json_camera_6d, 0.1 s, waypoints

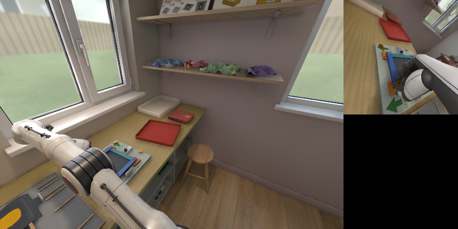R -476 263 731, 0 87 48, 93 -18 31, 17, tips 22 46 176, 33 85 178, 9 85 177, -14 57 89, -30 56 81. Base. Camera 1452, 0 -87 -49
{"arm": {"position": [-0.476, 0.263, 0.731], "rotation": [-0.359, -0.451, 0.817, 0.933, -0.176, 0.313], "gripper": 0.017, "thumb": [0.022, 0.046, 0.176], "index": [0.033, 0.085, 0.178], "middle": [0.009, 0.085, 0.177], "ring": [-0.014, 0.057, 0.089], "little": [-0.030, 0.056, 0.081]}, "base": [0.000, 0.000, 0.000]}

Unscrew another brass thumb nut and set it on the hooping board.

{"arm": {"position": [-0.475, 0.263, 0.730], "rotation": [-0.712, -0.336, 0.616, 0.702, -0.349, 0.621], "gripper": 0.001, "thumb": [0.022, 0.062, 0.172], "index": [0.032, 0.077, 0.175], "middle": [0.008, 0.078, 0.175], "ring": [-0.014, 0.058, 0.083], "little": [-0.030, 0.058, 0.075]}, "base": [0.000, 0.000, 0.000]}
